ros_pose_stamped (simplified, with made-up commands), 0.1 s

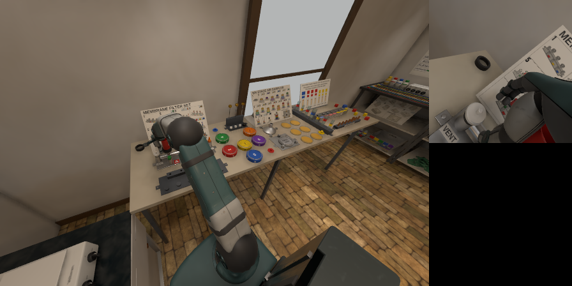R 740 -11 98, 2 0 -100, 100 -4 2, 62, tips 18 9 124, 23 86 125, 6 86 125. Base. Head -38 41. Camera 9 121 709, 60 -47 -65, -62 -79 0
pose: {position: {x: 0.7402, y: -0.0114, z: 0.0976}, orientation: {x: 0.720, y: 0.694, z: 0.006, w: 0.008}}
gripper: {position: 0.0620}
thumb: {thumb_x: 0.0182, thumb_y: 0.0086, thumb_z: 0.1239}
index: {index_x: 0.0235, index_y: 0.0856, index_z: 0.1254}
middle: {middle_x: 0.0061, middle_y: 0.0857, middle_z: 0.1251}
base: {forward: 0.0000, left: 0.0000, turn_left: 0.000}
head: {pan: -0.664, tilt: 0.711}

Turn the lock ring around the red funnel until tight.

pose: {position: {x: 0.7022, y: 0.0006, z: 0.1005}, orientation: {x: 0.714, y: 0.700, z: 0.000, w: 0.000}}
gripper: {position: 0.0614}
thumb: {thumb_x: 0.0162, thumb_y: 0.0086, thumb_z: 0.1239}
index: {index_x: 0.0234, index_y: 0.0857, index_z: 0.1254}
base: {forward: -0.0001, left: 0.0000, turn_left: -0.001}
